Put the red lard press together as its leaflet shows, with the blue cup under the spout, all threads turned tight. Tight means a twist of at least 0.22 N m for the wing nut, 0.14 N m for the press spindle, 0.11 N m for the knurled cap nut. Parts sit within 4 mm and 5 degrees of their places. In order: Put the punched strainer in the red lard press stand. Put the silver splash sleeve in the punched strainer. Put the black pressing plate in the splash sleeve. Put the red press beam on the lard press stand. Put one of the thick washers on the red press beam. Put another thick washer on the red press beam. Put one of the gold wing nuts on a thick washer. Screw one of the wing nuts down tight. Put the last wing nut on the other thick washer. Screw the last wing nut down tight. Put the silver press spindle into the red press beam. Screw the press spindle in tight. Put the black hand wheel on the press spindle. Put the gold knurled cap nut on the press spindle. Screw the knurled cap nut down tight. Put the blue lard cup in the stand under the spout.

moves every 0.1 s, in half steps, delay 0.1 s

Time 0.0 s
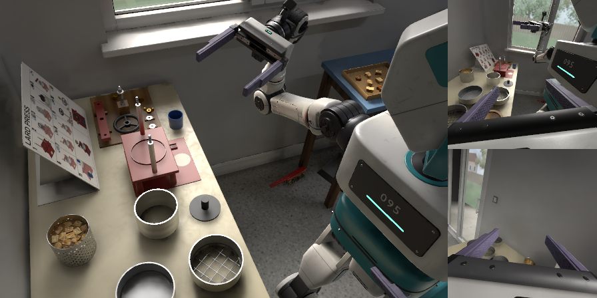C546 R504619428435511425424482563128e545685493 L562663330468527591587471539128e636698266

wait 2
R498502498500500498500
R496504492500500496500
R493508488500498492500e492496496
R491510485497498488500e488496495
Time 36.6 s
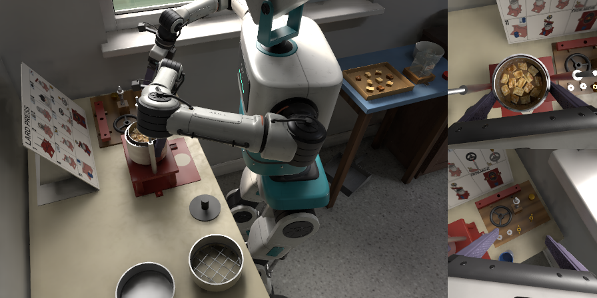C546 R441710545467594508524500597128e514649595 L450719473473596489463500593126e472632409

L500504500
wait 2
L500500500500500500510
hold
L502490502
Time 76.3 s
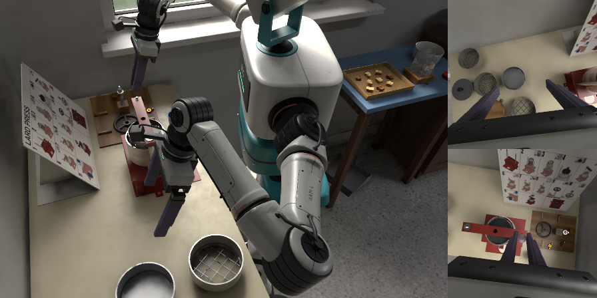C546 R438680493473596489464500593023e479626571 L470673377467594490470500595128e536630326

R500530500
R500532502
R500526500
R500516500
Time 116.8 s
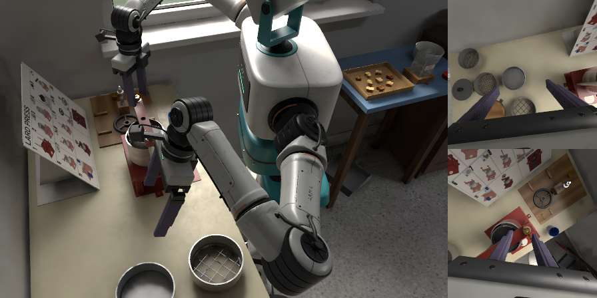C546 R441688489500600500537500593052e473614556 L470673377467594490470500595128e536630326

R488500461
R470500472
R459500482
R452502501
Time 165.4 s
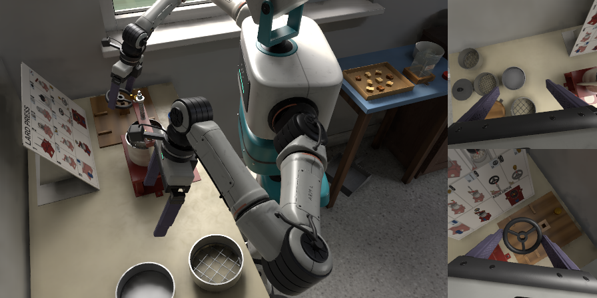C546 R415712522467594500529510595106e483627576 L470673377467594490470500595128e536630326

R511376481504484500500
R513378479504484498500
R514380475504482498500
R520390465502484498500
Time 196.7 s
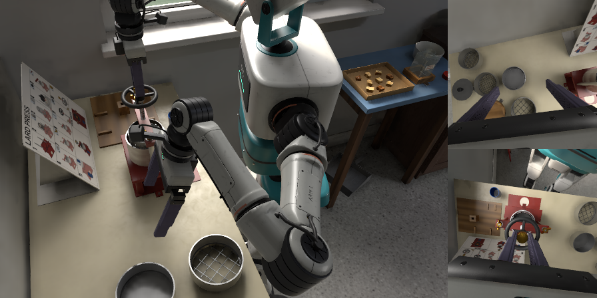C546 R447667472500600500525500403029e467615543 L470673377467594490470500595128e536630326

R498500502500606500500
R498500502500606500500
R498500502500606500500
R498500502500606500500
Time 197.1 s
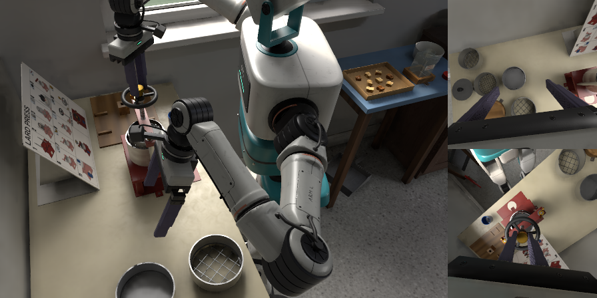C546 R447667472500600500448500415029e469610543 L470673377467594490470500595128e536630326

R500500502500606500500e512474499
R500500504500604500500
R500500504502604500500
R500500504502606500500
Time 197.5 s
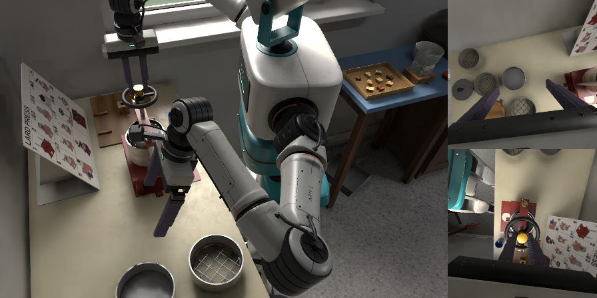C546 R447667472500600500403500478029e471606543 L470673377467594490470500595128e536630326

R500500504500606500500e514474497
R500500504500606500500
R502500504500606498500
R502500504500606498500
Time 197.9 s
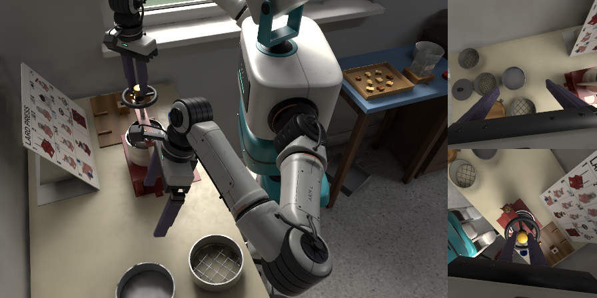C546 R447667472500600500416500555029e474601543 L470673377467594490470500595128e536630326

R502500504502604498500e517472491
R502500502500604498500
R502500502500606498500
R502500502500606498500
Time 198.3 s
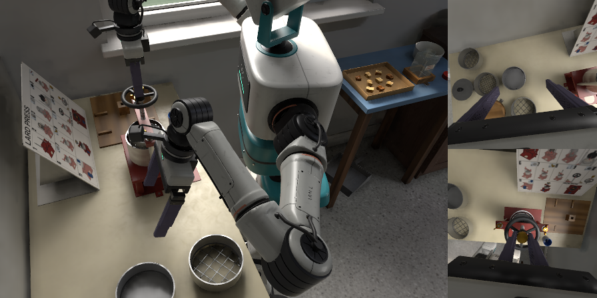C546 R447667472500600500480500598029e477596541 L470673377467594490470500595128e536630326

R502500502500606500500
R502500502500604500500e521468487
R502500500500604500500
R502500500500606500500
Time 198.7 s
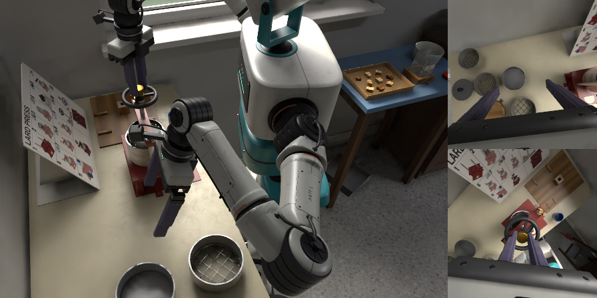C546 R447667472500600500557500582029e481590539 L470673377467594490470500595128e536630326

R502500500500606500500
R502500500500598500500
R500500500500564500500
R500500502
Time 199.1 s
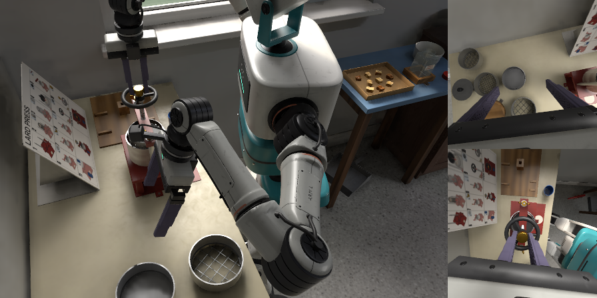C546 R447667472499600500598501520029e486584535 L470673377467594490470500595128e536630326

R500500502500506498500
hold
hold
R500500502500502500511
hold
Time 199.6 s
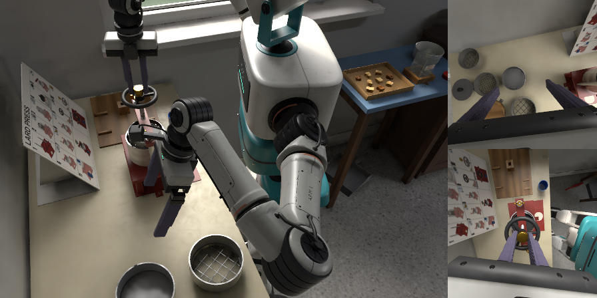C546 R447667472500600500599500511029e486583535 L470673377467594490470500595128e536630326

hold
R500500500
hold
hold
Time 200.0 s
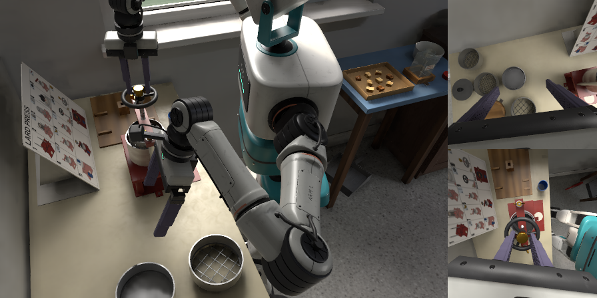C546 R447667473500600500600500510040e486583535 L470673377467594490470500595128e536630326

hold
R500480500
R500460502500500500540
R505442510502496500500e522484505
R509438523502490500500e527482516
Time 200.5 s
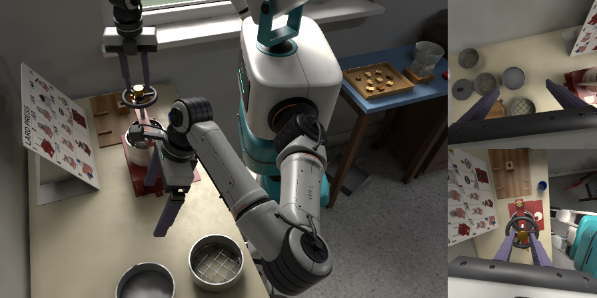C546 R447663473500600499600500510040e487582535 L470673377467594490470500595128e536630326

R517460549502486502500
R525492573502482502500e521508577
R527518584502480502500e512528593
R527536588502478502500e514538593
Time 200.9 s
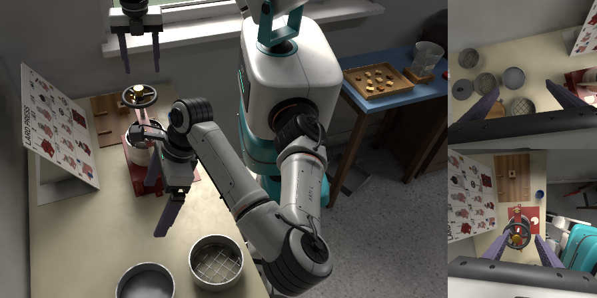C546 R451654482498600501598501520079e493581545 L470673377467594490470500595128e536630326

R529560586504472502500e508552594
R529576582506468504500e505560586
R525590573506468504500e506556570
R520600563506468502500e502564562
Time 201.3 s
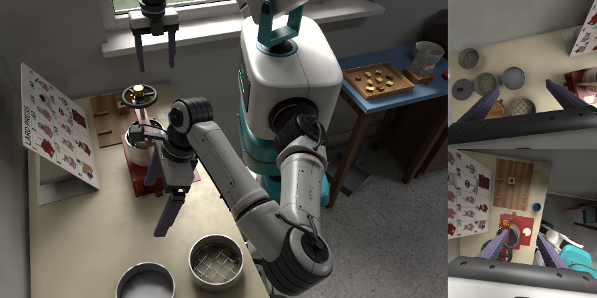C546 R457666501496600502592503539080e495592565 L470673377467594490470500595128e536630326

R517606555506466502500e493574555
R515610551506466504500e493584551
R515612547506466504500e493594547
R515614545506468502500e501590542
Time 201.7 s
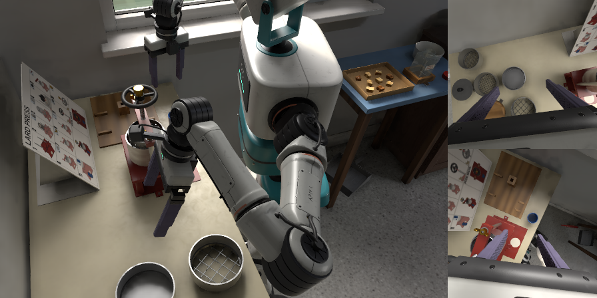C546 R461690514492600505579503562080e495608578 L470673377467594490470500595128e536630326

R515614547506472502500e508584534
R515612545506474502500e516586535
R508600536504480504500e513576523
R501584524504486502500e505556512
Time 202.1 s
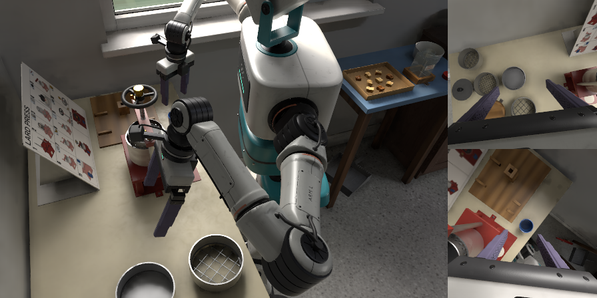C546 R465715523490599507563501578080e497628587 L470673377467594490470500595128e536630326

R497562512502492502500e496532500
R496540506
R498520502
R500506500500500500500
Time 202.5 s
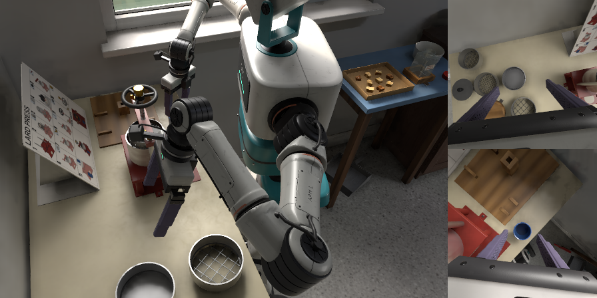C546 R465729527489599508557500582080e497636588 L470673377467594490470500595128e536630326

hold
hold
R498516500
R496532502
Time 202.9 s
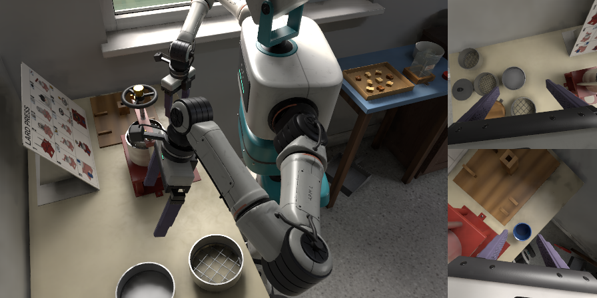C546 R465730527489599508557500582080e497636588 L470673377467594490470500595128e536630326

R494540504e494524498
R494542504e492524496
R496544502e492520493
R494540502
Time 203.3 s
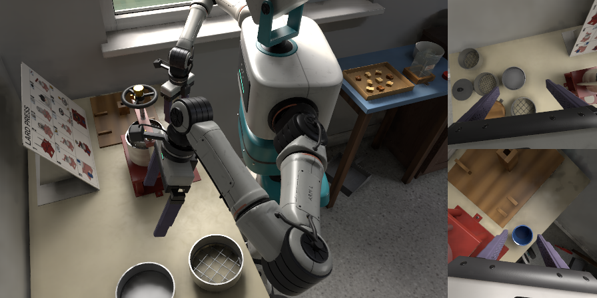C546 R464738528489599508557500582080e495640587 L470673377467594490470500595128e536630326

R496532502
R498522502
hold
hold
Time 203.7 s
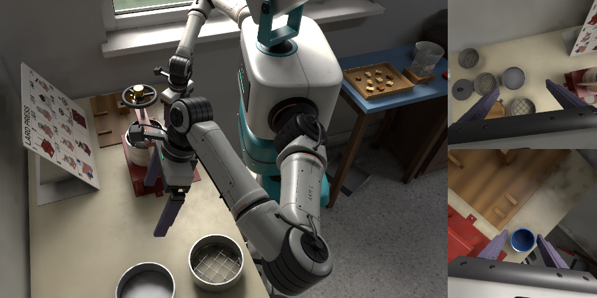C546 R463745528489599508557500582080e493643585 L470673377467594490470500595128e536630326

R500500500
hold
R500500500500500500470
hold
hold
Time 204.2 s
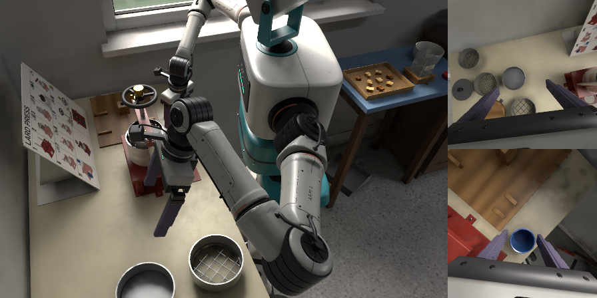C546 R463746528489599508557500582078e493643585 L470673377467594490470500595128e536630326

hold
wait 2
R500496500500500500492
R500480500
R500458500500498500500
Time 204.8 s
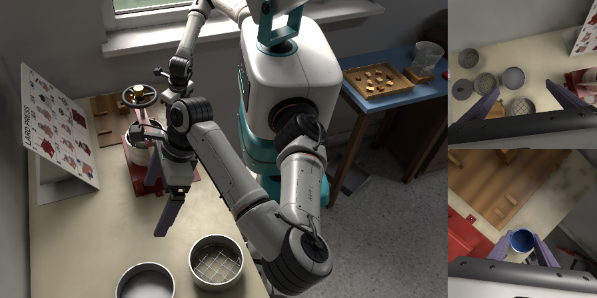C546 R463745528489599508557500582057e493643585 L470673377467594490470500595128e536630326

R500440500500486500500
R502432494500476498500
R510450471500470498500
R521476449500466498500e471488480
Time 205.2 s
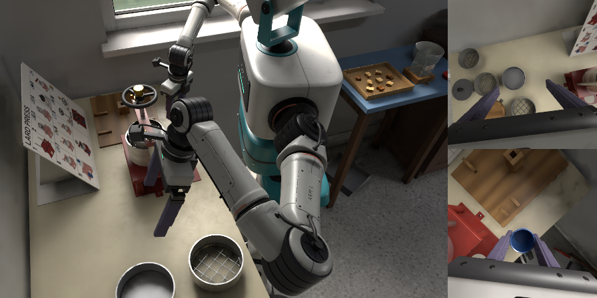C546 R463733528488599506549500587057e497639588 L470673377467594490470500595128e536630326

R530492428500456500500e450486465
R535496418500448498500
R537498416500446498500
R537502414498446500500
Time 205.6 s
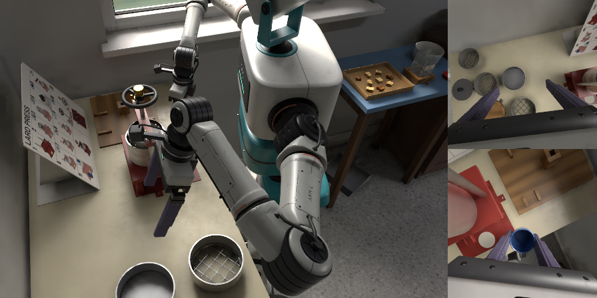C546 R469730513488599503518499598057e487637581 L470673377467594490470500595128e536630326

R537510410498446502500
R536520408498448502500e433508414
R531536420498456500500
R520546439498468500500
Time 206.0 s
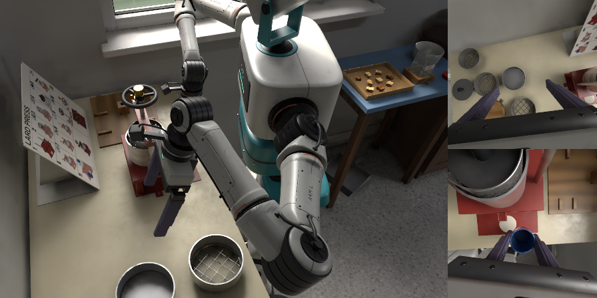C546 R476732494487599498478499598057e472638564 L470673377467594490470500595128e536629326

R510546463498484500500
R501538484
R500520496
R500506500
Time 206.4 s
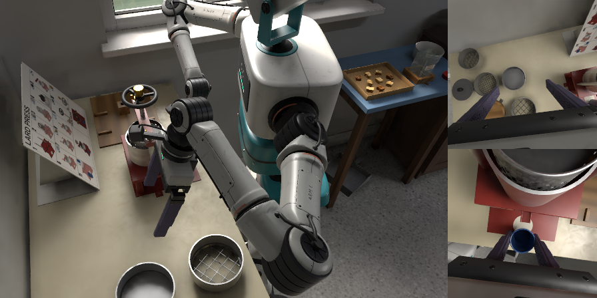C546 R479742485487599495463500593057e467646554 L470673377467594490470500595128e536629326

hold
hold
R486500495
R473502488
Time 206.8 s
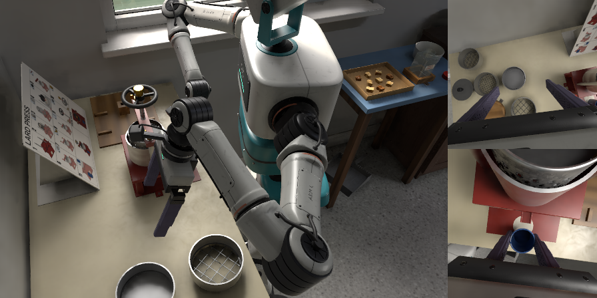C546 R479743484487599495464500593057e467646554 L470673377467594490470500595128e536629326

R471504488
R477506491
R486506495
R492508496
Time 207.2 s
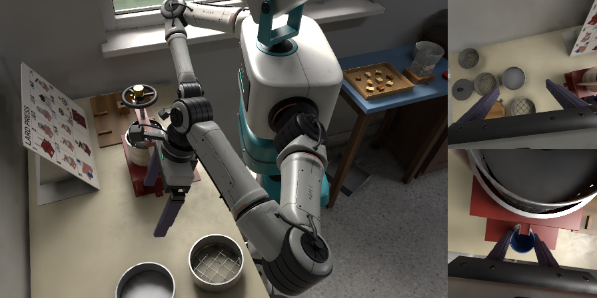C546 R473744482487599495464500593057e466646553 L470673377467594490470500595128e536629326

R496504496
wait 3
R500502502500500500517
hold
hold
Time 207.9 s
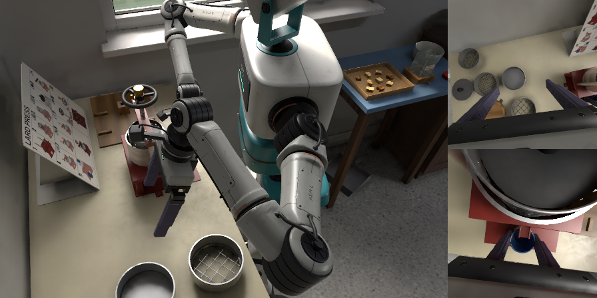C546 R472744482487599495464500593057e466647552 L470673377467594490470500595128e536629326

hold
hold
hold
R506492502e498488496
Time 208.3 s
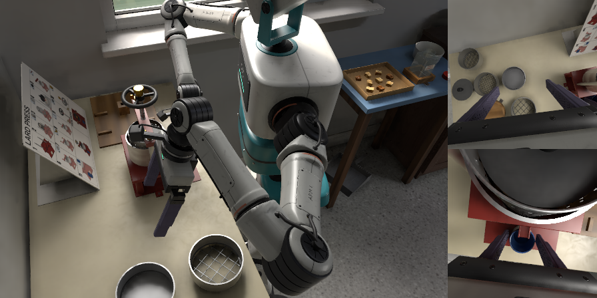C546 R472745482487599495464500593074e466647552 L470673377467594490470500595128e536629326

R516478505e500484500
R529460514e505476516
R538440524
R526430536
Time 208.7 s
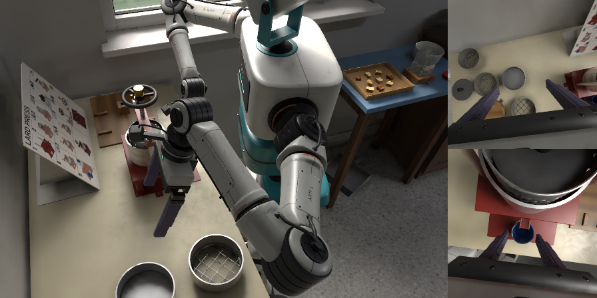C546 R477738484487599495463500593074e467643554 L470673377467594490470500595128e536630326

R499430552
R472432566
R455430575
R447430579e588462587
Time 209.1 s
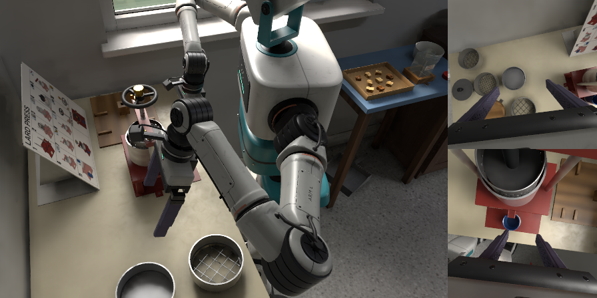C546 R475723496487599494464501593074e476634568 L470673377467594490470500595128e536630326

R445430582
R445430582
R445430582
R451436575
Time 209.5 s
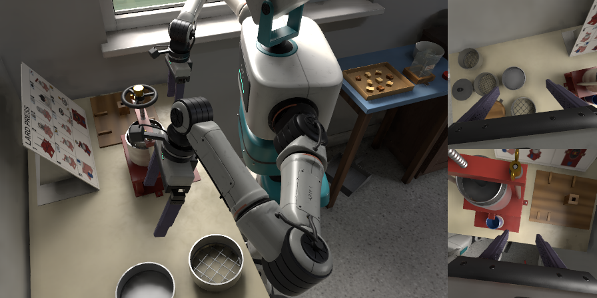C546 R464707514487599494463501593074e496629586 L470673377467594490470500595128e536630326

R458446563
R467458548
R476470536
R485484521
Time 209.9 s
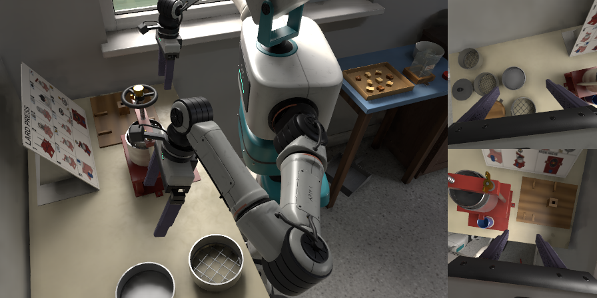C546 R456696527487599494463501593074e507630592 L470673377467594490470500595128e536630326

R493494508
hold
hold
R500500500
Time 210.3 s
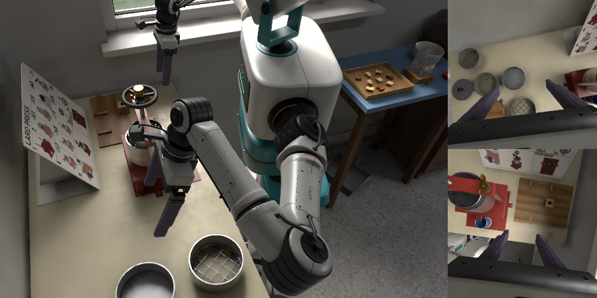C546 R454695528487599495464500593074e508630593 L470673377467594490470500595128e536630326

hold
hold
hold
hold
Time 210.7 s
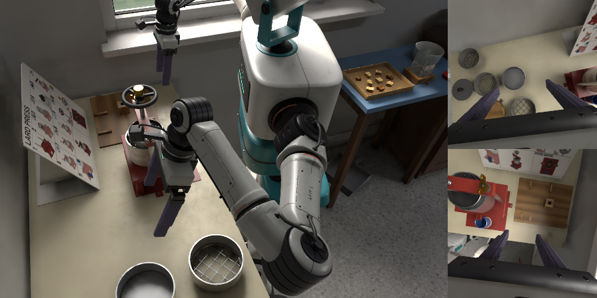C546 R454695528487599495464500593074e507630593 L470673377467594490470500595128e536630326

hold
hold
hold
hold
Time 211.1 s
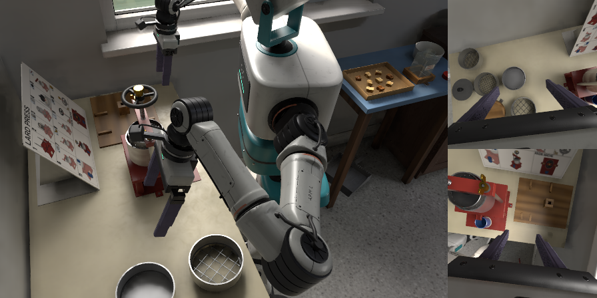C546 R454695528487599495464500593074e507630593 L470673377467594490470500595128e536630326

done
